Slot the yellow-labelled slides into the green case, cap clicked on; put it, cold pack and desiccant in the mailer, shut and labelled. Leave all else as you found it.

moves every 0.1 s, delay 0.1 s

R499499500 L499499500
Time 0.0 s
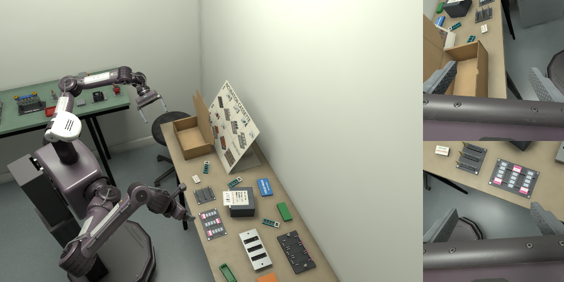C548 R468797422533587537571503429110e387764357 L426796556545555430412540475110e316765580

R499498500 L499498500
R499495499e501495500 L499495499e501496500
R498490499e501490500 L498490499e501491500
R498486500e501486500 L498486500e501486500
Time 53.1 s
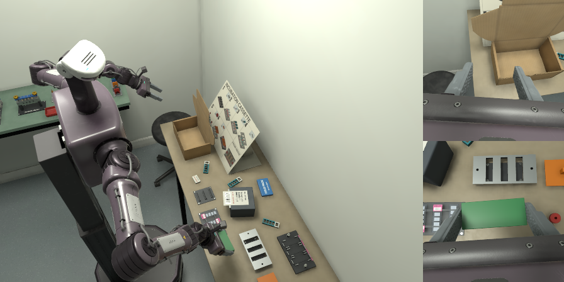C548 R511811396554581523539500408091e450699332 L432781581576564510513500401061e312718543

R492478545500509500500
R492480544500509500500
R493483541500507500500
R494486536500506500500
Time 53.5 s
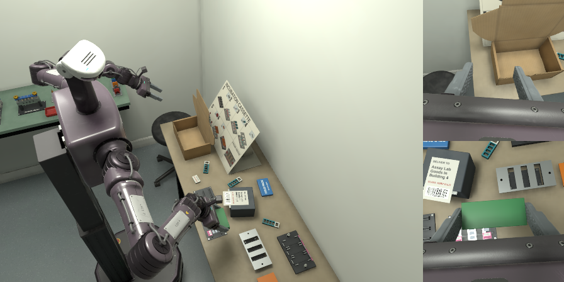C548 R508802416557581516527500404091e460705336 L432781581576564510513500401061e312718543

R494488532500506500500
R494490530500506500500
R495491529500506500500e550523559
R495492529500506501500e546517566
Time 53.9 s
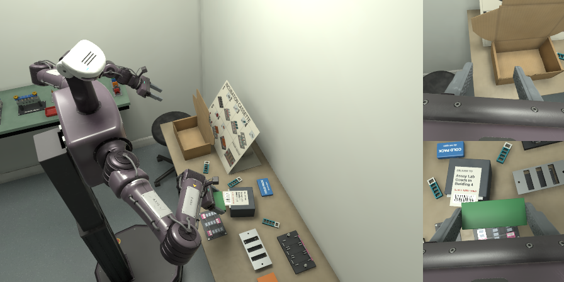C548 R506796432558581512519501402091e478714350 L432780581576564510513500401061e312718543

R494494524500505501500e538494562
R496496514499504500500e531470553
R499497507499503500500e521466544
R498497507499503500500e514474537 Le501501502
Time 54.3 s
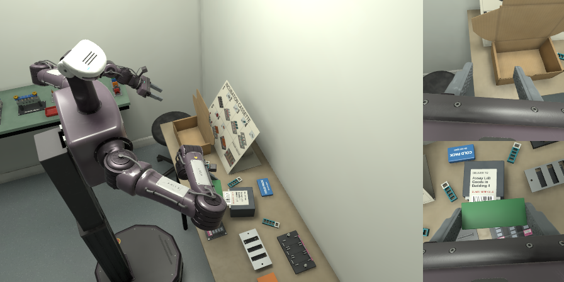C548 R504793443559581508512501401091e495712375 L432781582576564510513500401061e312718543

R497497509500503500500e509480534
R498497511500503500500e506482533 L500498498500500500500
R497499511e505486531
R496497516500503500500e503484538
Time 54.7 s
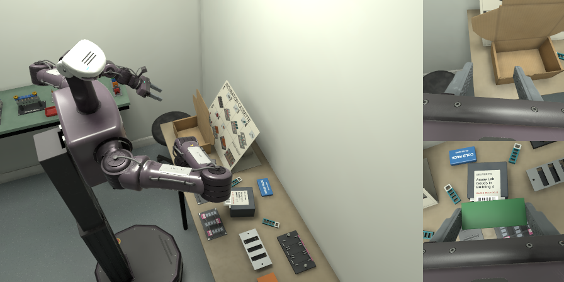C548 R504792447559580505508500400091e500702390 L432781581576564510513500401061e312717543

R494494530500506500500e499475560
R493493543500508500500e492471573
R491494549500508500500e482473574
R490495550500508500500e475476568
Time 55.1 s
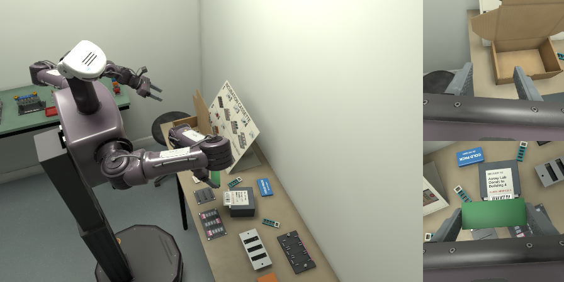C548 R502790460559581500500500400091e499693415 L432780581576564510513500401061e312718543

R490496549500508500500e469479562
R490497547501508501500e465483555
R491498544501508501500e465490547
R493498539500507500500e472500536
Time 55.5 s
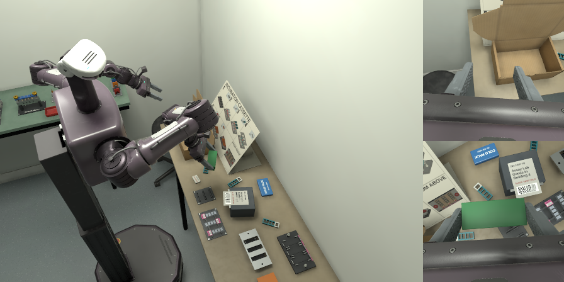C548 R498789482559581492487500401091e486683443 L432781582576564510513499401061e312718543

R494498529500504500500e482506523
R496499517501502500500
R499499507501501500500
hold
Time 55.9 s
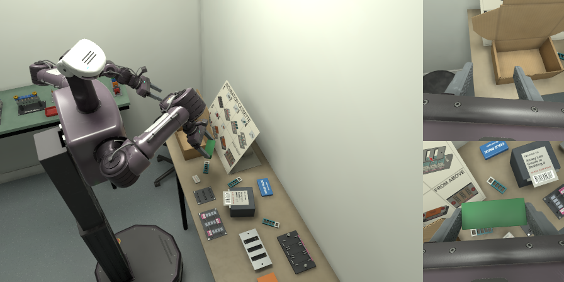C548 R496789496558581488479500402091e478684454 L431781582576564510513499401061e312718543

hold
hold
R499499498
hold
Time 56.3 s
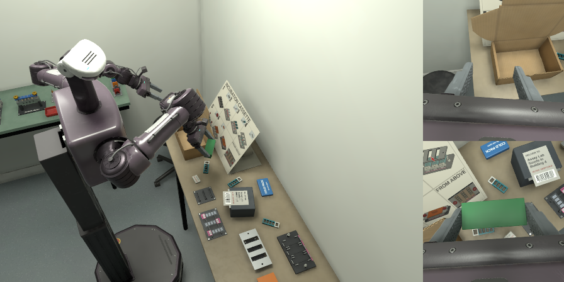C548 R496789497558581488479500402091e478684454 L432780581576564510513500401061e312718543

hold
B500500503
B501500506
B501501508
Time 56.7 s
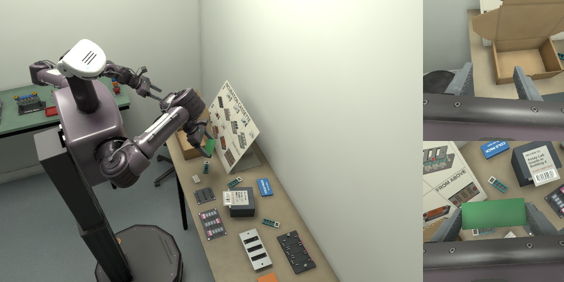C548 R496789497558581488479500402091e478684454 L431781582576564510514499401061e312718543

B501501510
B500501512
B501501514
B501502515
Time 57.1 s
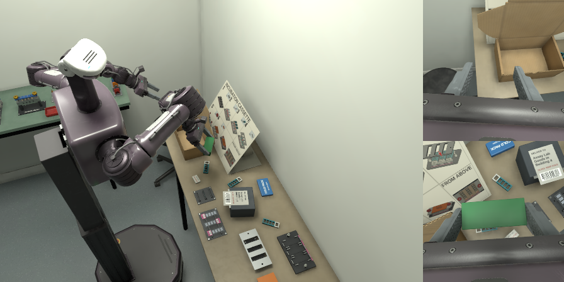C548 R494789501558581490482500402091e477684458 L427781583576564512517499401061e309718541

B501502516
B501501517
B501501517
B501502516
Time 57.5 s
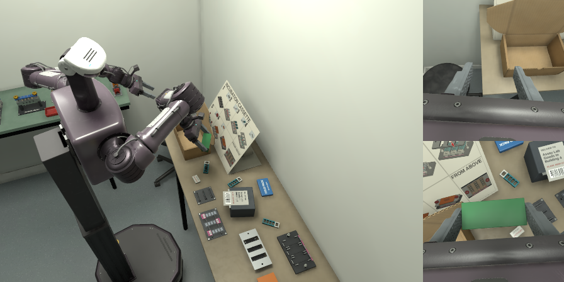C548 R491789507558581493487500401091e477684463 L420781586575564516521499402061e304718538

B501502515
B501501514
B501501513
B500501511
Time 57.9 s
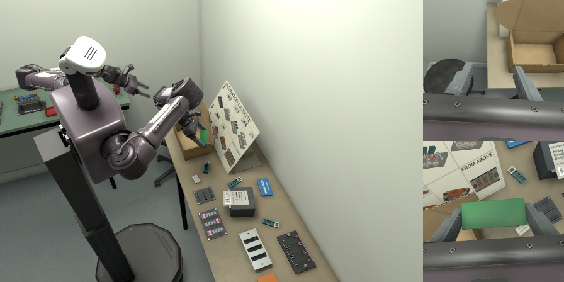C548 R489789513559581495492500400091e476684468 L414781588574564520526499403061e300718535

B500501508
B500500506
hold
B500500502
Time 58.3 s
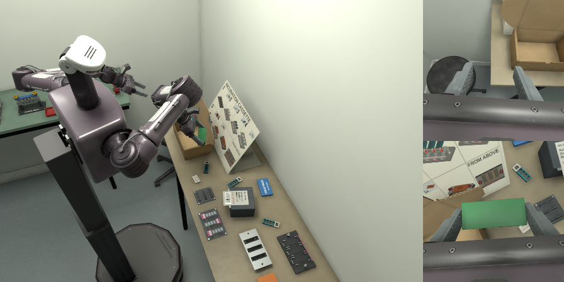C548 R487788516559581497495500400091e475684471 L410781589574564522529499404061e298718533

B501501502
B501501504
B500501507
B500501510
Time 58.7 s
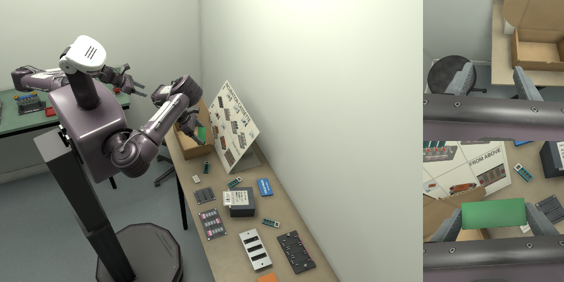C548 R486788517559581498495500400091e475684472 L409780590573564522529500404061e297718532

B501501512
R499499498 B501501513
B501501514
B501501516
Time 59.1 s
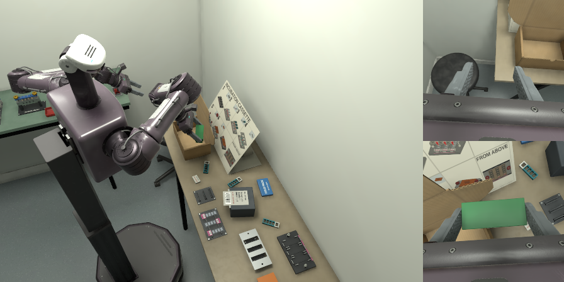C548 R483788521559581500499500400091e474684476 L404780591573564525533499405061e294718530

B501501517
B501502516
B501502516
B501501515
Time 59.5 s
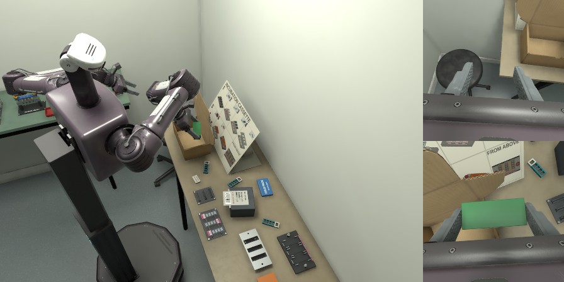C548 R480789526559581502504500400091e473684481 L397781593571564528537500407061e290718526

B501501514
B501501513
B501501511
B500501508
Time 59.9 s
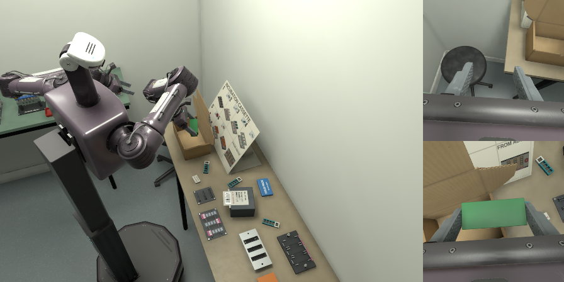C548 R476789531559581505508500400091e471684485 L390781594570564531541499409061e287718522

B500501506
hold
B500500501
B500500502
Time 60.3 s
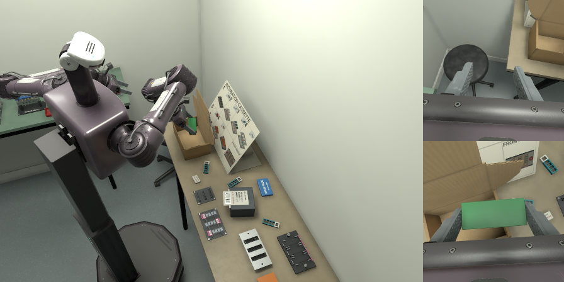C548 R474789533559581506510500401091e470684487 L387781594569564533543499410061e285718521

B500500505
B501501508
B501501510
B501501512
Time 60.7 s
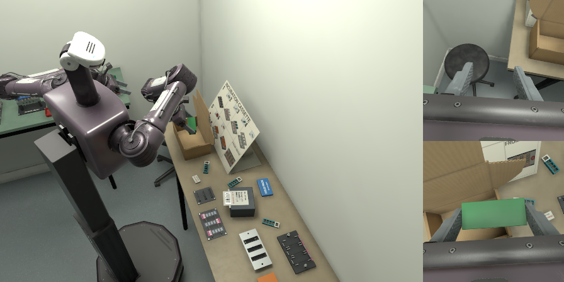C548 R474789534558581507511500401091e470684488 L386780594569564533544500410061e284718520

B501501513
B501501515
B501501516
B501502516
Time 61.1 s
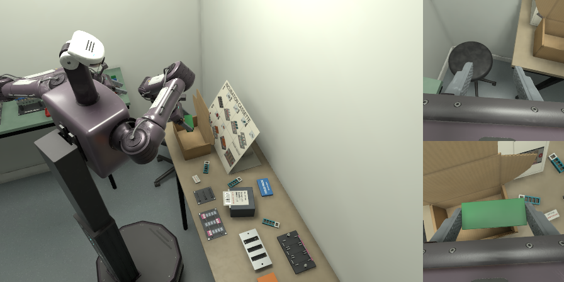C548 R470789539558581509516500401091e468684493 L379781595568564536548499412061e282718516

B501502516
B501502516
B501501515
B501501514
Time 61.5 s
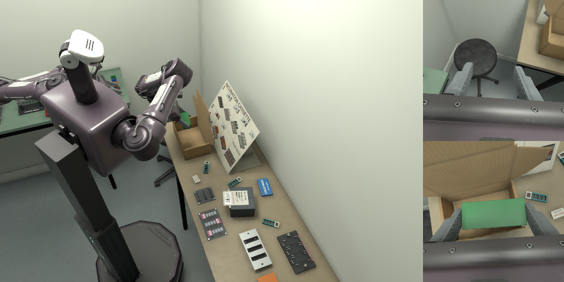C548 R465789544558581512520500402091e466684497 L372781595566564540552499415061e278718512

B500501512
B500501510
B501501508
B501500506
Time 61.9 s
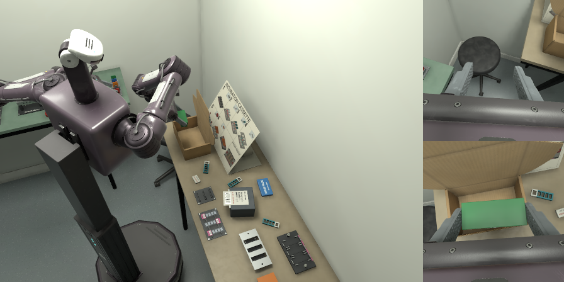C548 R461789547557581514524500403091e464684501 L367781595564564542555500417061e276718508

hold
B500500501
B500501503
B500501507
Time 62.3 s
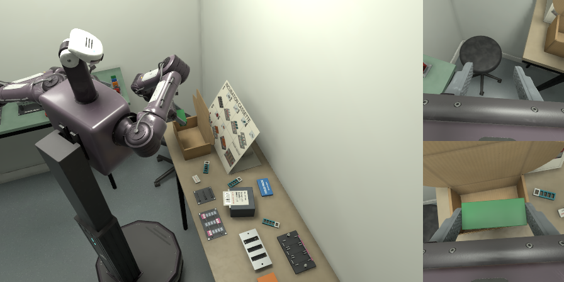C548 R460789548557581515525500403091e463684502 L365781595564564543556499417061e275718507

B501501511
B501501514
B501501515
B501502515
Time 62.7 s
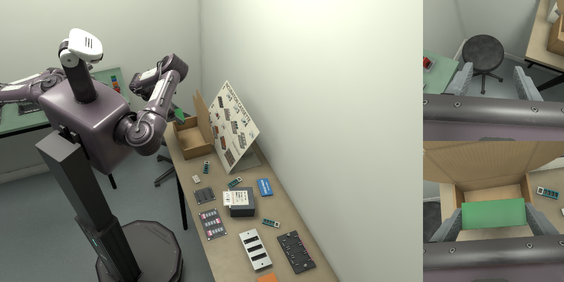C548 R457788551556581517528500404091e461684505 L360781595562564545559499419061e273718504

B501502515
B501501514
B501501512
B500501510
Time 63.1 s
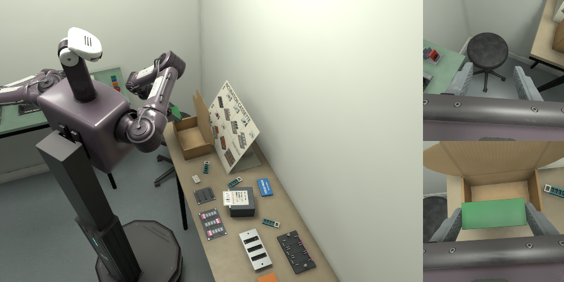C548 R452789555556581519533500405091e459684509 L353781595560564548562499422061e271718500

B500500506
hold
hold
hold
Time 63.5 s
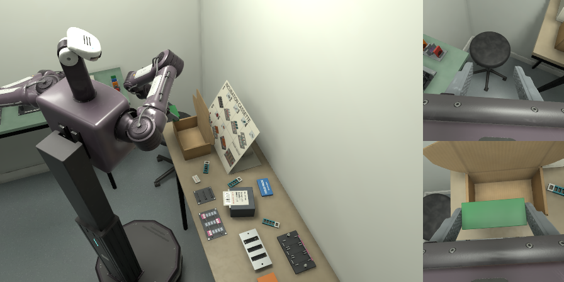C548 R450789557555581520534500406091e457684511 L351781594559564549564499423061e270718498

hold
hold
hold
R508505501
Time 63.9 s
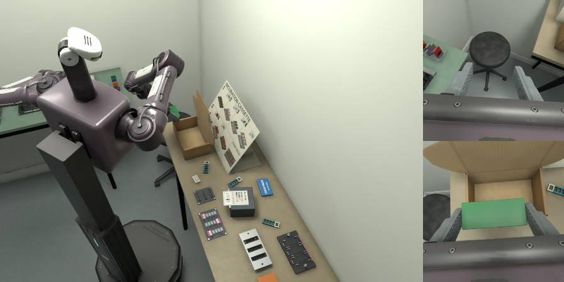C548 R450789557555581520534500406091e457684511 L351781594559564549564499423061e270718498

R516513504
R525521507
R531525509
R533528510e517526500
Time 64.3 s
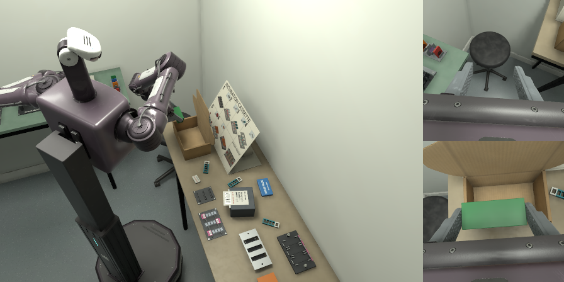C548 R457794559555581520534500406091e460688511 L351781594559564549564499423061e270718498

R533529510e522533498
R532531509500501500500e519536497
R529532508e517537496
R521535506e511540495
